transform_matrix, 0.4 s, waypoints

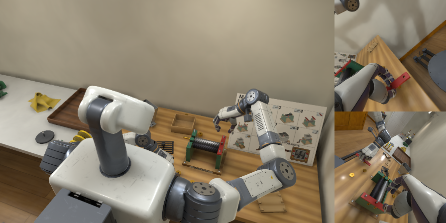R 606 -189 958, 2 3 -100, -3 100 3, 34, tips 15 22 125, 23 72 126, 6 71 125, -10 41 66, -21 39 59. L 394 26 781, 0 0 -100, 4 100 0, 15, tips 15 -31 124, 23 -62 125, 5 -61 125, -10 -41 57, -22 -41 52. Base. Camera -289 -301 1780, 71 31 -63, 38 -92 -3
right matrix: -0.999 -0.034 0.024 0.606 -0.033 0.999 0.027 -0.189 -0.025 0.026 -0.999 0.958; gripper: 0.034; thumb: 0.015 0.022 0.125; index: 0.023 0.072 0.126; middle: 0.006 0.071 0.125; ring: -0.010 0.041 0.066; little: -0.021 0.039 0.059
left matrix: -0.999 0.044 0.001 0.394 0.044 0.999 -0.003 0.026 -0.002 -0.003 -1.000 0.781; gripper: 0.015; thumb: 0.015 -0.031 0.124; index: 0.023 -0.062 0.125; middle: 0.005 -0.061 0.125; ring: -0.010 -0.041 0.057; little: -0.022 -0.041 0.052
base: 0.000 0.000 0.000

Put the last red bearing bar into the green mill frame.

right matrix: -0.999 -0.034 0.026 0.605 -0.033 0.999 0.028 -0.189 -0.027 0.027 -0.999 0.959; index: 0.023 0.072 0.125; middle: 0.006 0.072 0.125; ring: -0.010 0.041 0.065
left matrix: -1.000 0.021 0.005 0.460 0.021 1.000 -0.004 0.048 -0.005 -0.004 -1.000 0.860; gripper: 0.000; thumb: 0.017 -0.052 0.117; index: 0.022 -0.052 0.122; middle: 0.005 -0.050 0.121; ring: -0.010 -0.043 0.056; little: -0.021 -0.041 0.051
